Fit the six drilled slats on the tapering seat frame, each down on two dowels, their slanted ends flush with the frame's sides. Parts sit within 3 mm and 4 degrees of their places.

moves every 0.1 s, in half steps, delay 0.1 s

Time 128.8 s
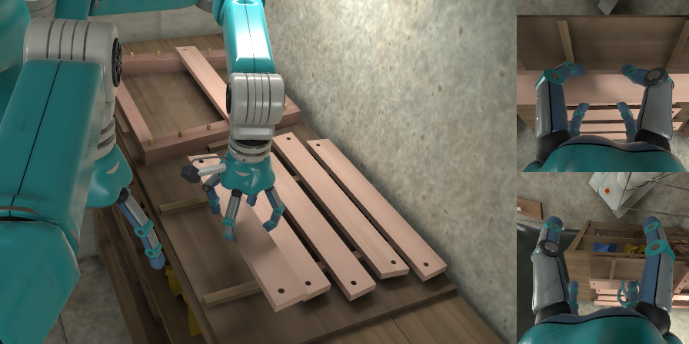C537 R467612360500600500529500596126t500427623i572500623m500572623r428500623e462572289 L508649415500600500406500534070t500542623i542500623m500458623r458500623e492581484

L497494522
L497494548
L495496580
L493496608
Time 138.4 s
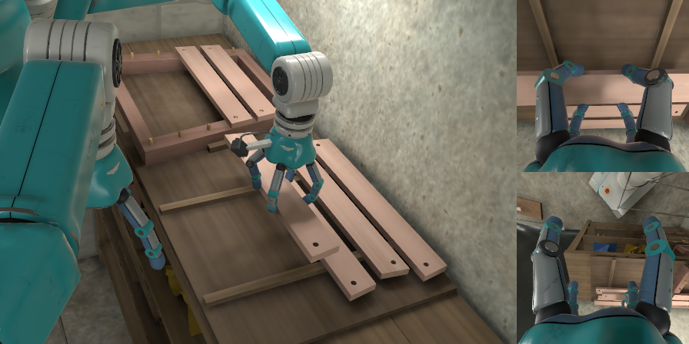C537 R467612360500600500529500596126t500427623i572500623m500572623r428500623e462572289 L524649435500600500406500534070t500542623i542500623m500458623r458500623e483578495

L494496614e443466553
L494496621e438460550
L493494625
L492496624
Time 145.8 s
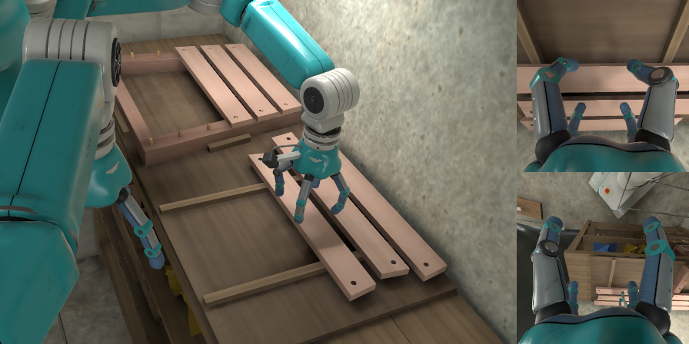C537 R466612360500600500529500596126t500427623i572500623m500572623r428500623e462572289 L538662440500600500406500534087t500550623i551500623m500450623r450500623e489585488

L500530500
L500516500
hold
hold
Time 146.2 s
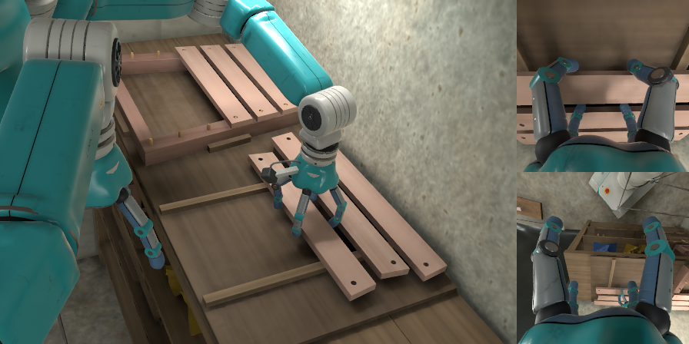C537 R467612360500600500529500596126t500427623i572500623m500572623r428500623e462572289 L538667440500600500406500534087t500550623i551500623m500450623r450500623e489587487

hold
L499496502t500491500i491500500m500508500r508500500
L502498501t500487500i488500500m500512500r512500500
Li488500500m500512500r512500500
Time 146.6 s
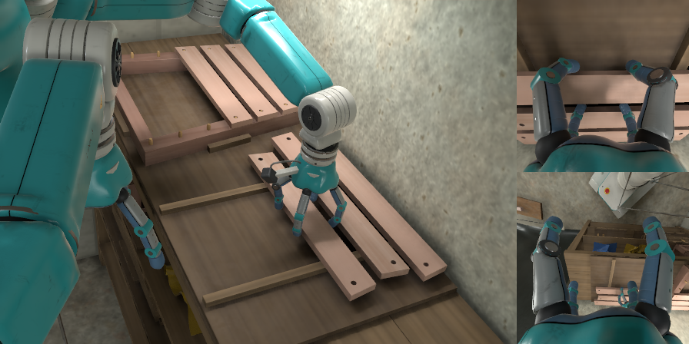C537 R466612360500600500529500596126t500427623i572500623m500572623r428500623e462572289 L538667440500600500406500534076t500544623i545500623m500455623r455500623e489587487

Lt500501500i495500500m500504500r501500500
Lt500492498i488500498m500513498r513500498
L499494502t500482496i475500494m500526494r526500494
L499478502t500474493i465500489m500535489r535500489
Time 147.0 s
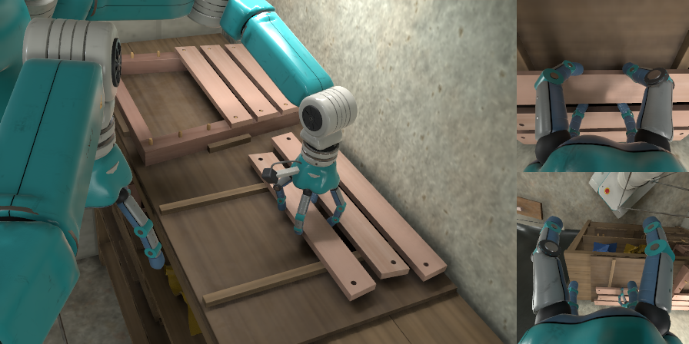C537 R467612360500600500529500596126t500427623i572500623m500572623r428500623e462572289 L538667440500600500406500534072t500543623i543500623m500457623r457500623e489587487

L500456500
L500434500
L498424499
L497432501
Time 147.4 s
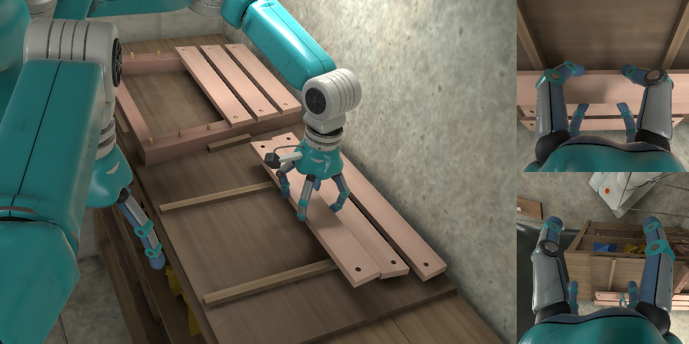C537 R467612360500600500529500596126t500427623i572500623m500572623r428500623e462572289 L538655440500600500406500534070t500542623i542500623m500458623r458500623e488582489

L498450499
L498472499
hold
hold
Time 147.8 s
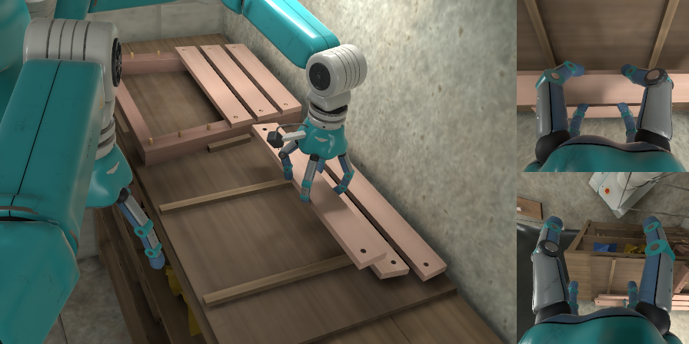C537 R467612360500600500529500596126t500427623i572500623m500572623r428500623e462572289 L538649440500600500406500534070t500542623i542500623m500458623r458500623e488579489

L488496518
L473496540
L456494567
L442494587
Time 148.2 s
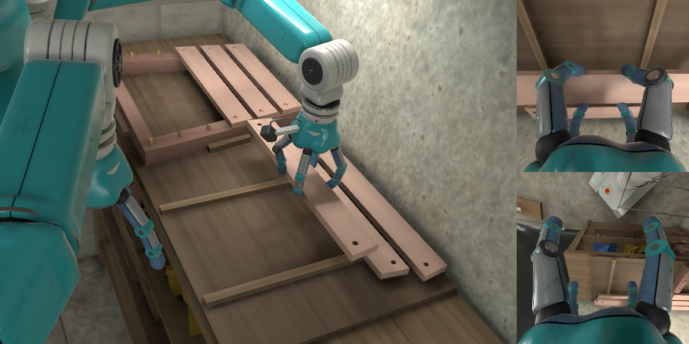C537 R467612360500600500529500596126t500427623i572500623m500572623r428500623e462572289 L533649448500600500406500534070t500542623i542500623m500458623r458500623e482577496

L434494600499500502500
L429494607
L429494607
L428496608
